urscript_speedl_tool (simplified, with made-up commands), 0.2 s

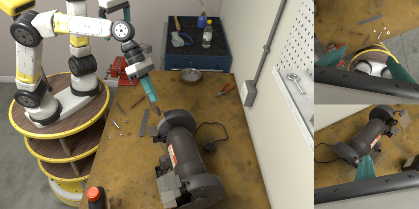R -17 575 646, 40 79 -46, -50 -24 -83, 0. L -171 446 927, 0 100 0, -63 0 -77, 110. Camera 930, 0 68 73, 100 1 0

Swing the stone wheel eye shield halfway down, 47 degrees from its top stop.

right: speedl(in_tool([-0.025, 0.012, 0.013, -0.01, -0.04, -0.02]), a=5)
right: rq_move(255)
left: speedl(in_tool([0.000, 0.000, 0.000, 0.00, 0.00, 0.00]), a=5)
left: rq_move(0)
